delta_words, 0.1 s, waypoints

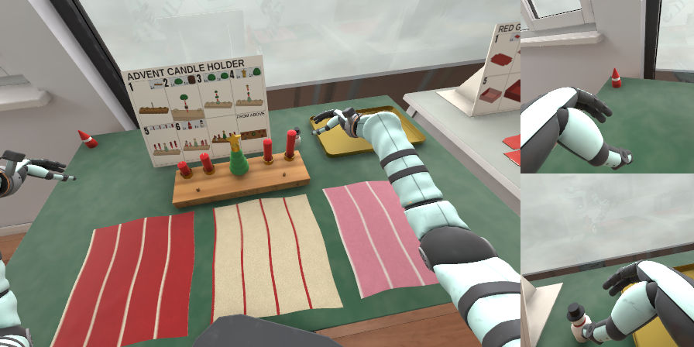R 162 405 512, -79 57 22, 27 0 96, 53, tips 12 7 105, 18 72 105, 3 72 105. L -547 380 324, 33 82 47, 81 0 -58, 51, tips 13 -8 105, 18 -71 105, 4 -71 105. Base. Head 12 38. Camera 502, -4 78 62, 100 5 0

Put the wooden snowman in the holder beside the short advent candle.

R left 11 down 12 away 6 tipnear 1 tipright 2 close 1t500500500i500500500m500500500 L left 1 open 1t500500500i500501500m500500500 B500500500 E501500
